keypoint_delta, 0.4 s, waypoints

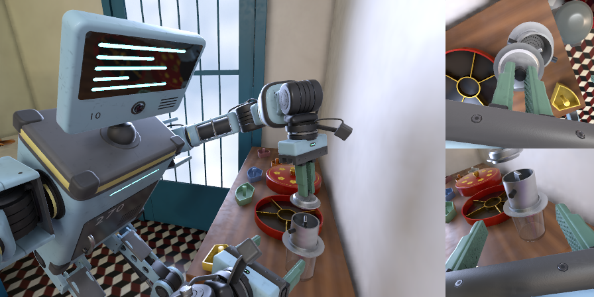R 96 337 341, 67 18 72, 74 0 -68, 85. L 188 263 458, 11 98 -16, -83 0 -56, 14. Base. Camera 472, -1 33 94, 100 2 0

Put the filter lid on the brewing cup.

R500500500 L495504476511499505490499491 B500500500
